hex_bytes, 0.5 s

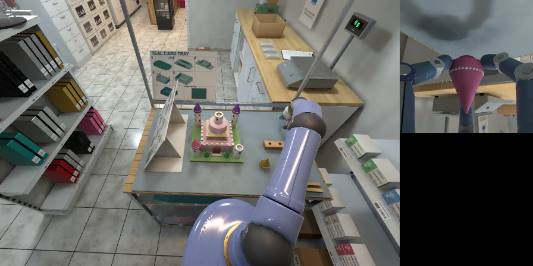R 543 690 702, 33 81 49, -50 -29 81, 40, tips 0 -28 146, 25 14 146, -24 13 146. Base. Camera 757, 0 77 64, 100 0 0

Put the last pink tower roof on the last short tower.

BEB7F83CF84A82284ED25800800800800800800800800800800800800
